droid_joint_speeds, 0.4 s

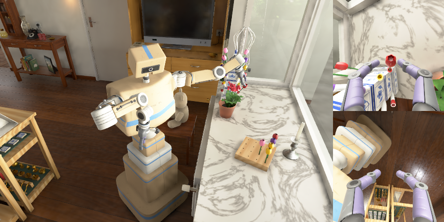R joints 123 31 -88 135 -84 38 -112, 245 -207 236, -15 -5 -99, 62 -78 -5, 36, tips 0 -27 146, 0 26 147. L joints 86 59 44 36 79 -58 -48, 220 876 236, 24 47 -85, 46 -83 -33, 42, tips 0 29 146, 0 -29 146. Torso joints 376. Base. Camera 1056 -715 1110, -63 54 -56, 66 75 -2

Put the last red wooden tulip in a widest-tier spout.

[0.00, 0.00, 0.00, 0.00, 0.00, 0.00, 0.00, 0.72, 0.000, 0.000, 0.000, 0.000, 0.000, 0.000, 0.26, -0.07, 0.06, -0.11, -0.47, 0.02, 0.30, 0.67, 0.000, 0.000, 0.000, 0.000, 0.000, 0.000, 0.000, 0.000, 0.000, 0.000]
